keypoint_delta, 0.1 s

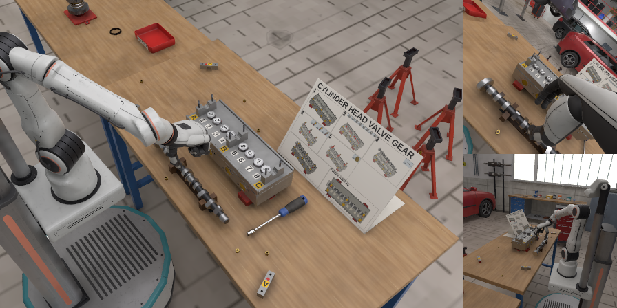R -144 1063 902, 1 100 0, 66 -1 75, 56, tips 22 27 176, 33 104 178, 9 104 178, -14 57 93, -30 55 84. Base. Camera 1178, 0 76 65, 100 0 0

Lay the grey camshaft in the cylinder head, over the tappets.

R496517494496500496500502503t499499500i500502500m500502500r500500501l500500501
